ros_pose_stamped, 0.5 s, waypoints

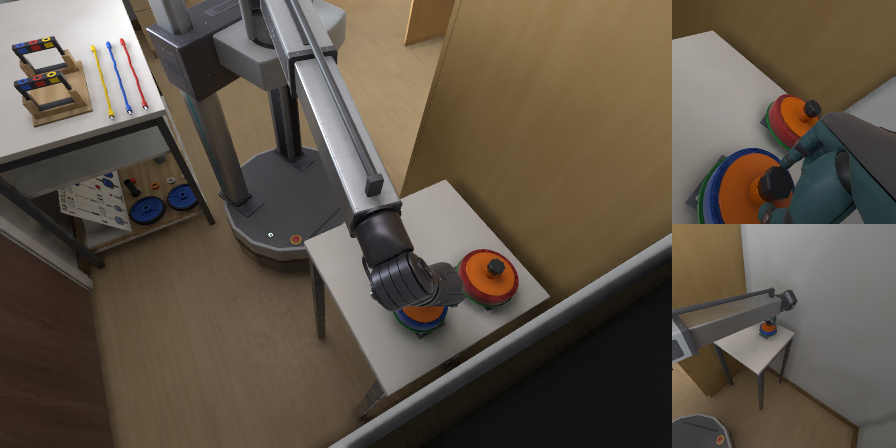R 758 -322 873, 0 0 -100, 41 91 0, 21, tips 15 20 122, 15 75 123, 6 36 86, -8 32 78, -18 32 70. Base. Camera 775 -644 1528, -33 43 -84, 77 64 2
pose: {position: {x: 0.7581, y: -0.3221, z: 0.8725}, orientation: {x: 0.208, y: 0.978, z: -0.002, w: 0.000}}
gripper: {position: 0.0212}
thumb: {thumb_x: 0.0152, thumb_y: 0.0196, thumb_z: 0.1221}
index: {index_x: 0.0150, index_y: 0.0753, index_z: 0.1233}
middle: {middle_x: 0.0063, middle_y: 0.0362, middle_z: 0.0864}
ring: {ring_x: -0.0084, ring_y: 0.0316, ring_z: 0.0782}
little: {little_x: -0.0181, little_y: 0.0324, little_z: 0.0703}
base: {forward: 0.0000, left: 0.0000, turn_left: 0.000}

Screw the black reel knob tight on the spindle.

pose: {position: {x: 0.7577, y: -0.3214, z: 0.8722}, orientation: {x: 0.384, y: 0.923, z: -0.001, w: 0.000}}
gripper: {position: 0.0000}
thumb: {thumb_x: 0.0152, thumb_y: 0.0311, thumb_z: 0.1217}
index: {index_x: 0.0158, index_y: 0.0667, index_z: 0.1226}
middle: {middle_x: 0.0063, middle_y: 0.0363, middle_z: 0.0865}
ring: {ring_x: -0.0084, ring_y: 0.0314, ring_z: 0.0778}
little: {little_x: -0.0183, little_y: 0.0325, little_z: 0.0711}
